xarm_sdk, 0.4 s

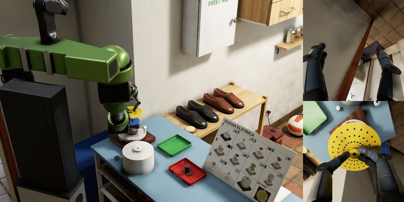R 621 -44 1082, -1 -1 -100, -55 83 -1, 17, tips 0 -17 145, 12 18 146, -12 17 146. L 532 686 1112, 33 34 -88, -94 6 -33, 126, tips 0 75 145, 12 -74 147, -12 -74 147. Base. Camera -994 -765 2129, 82 30 -49, 34 -94 -2
right.set_servo_cartesian([621.2, -43.9, 1081.5, -179.6, -0.7, -146.6])
right.set_gripper_position(114)
right.move_thumb(0.0, -16.8, 144.6)
right.move_index(11.5, 17.6, 146.0)
right.move_middle(-11.5, 16.9, 145.8)
left.set_servo_cartesian([531.8, 686.1, 1111.9, -159.2, 20.1, -86.4])
left.set_gripper_position(850)
left.move_thumb(0.0, 75.2, 145.4)
left.move_index(11.5, -74.1, 146.5)
left.move_middle(-11.5, -74.1, 146.5)
base.move(0.0, 0.0, 0.0)

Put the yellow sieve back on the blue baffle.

right.set_servo_cartesian([620.9, -44.1, 1055.7, -179.6, -0.7, -146.6])
right.set_gripper_position(17)
right.move_thumb(0.0, -5.9, 140.3)
right.move_index(11.5, 7.6, 142.6)
right.move_middle(-11.5, 6.1, 141.5)
left.set_servo_cartesian([531.7, 686.1, 1112.0, -159.2, 20.2, -86.4])
